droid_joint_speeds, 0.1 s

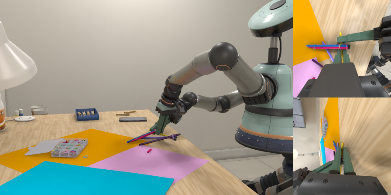R joints 59 -13 -71 77 -144 47 108, 447 302 28, 37 78 -50, -18 -47 -87, 7. L joints -12 120 2 124 103 -43 15, 408 323 34, 35 -15 -93, -38 -93 0, 6. Torso joints 131. Camera -229 1531 417, 49 -85 -17, -87 -50 0

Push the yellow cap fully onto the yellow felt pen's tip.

[0.03, 0.04, 0.03, -0.05, 0.11, -0.05, -0.10, 1.00, 0.05, -0.02, -0.06, 0.04, -0.04, 0.00, 0.01, 1.00, 0.000]
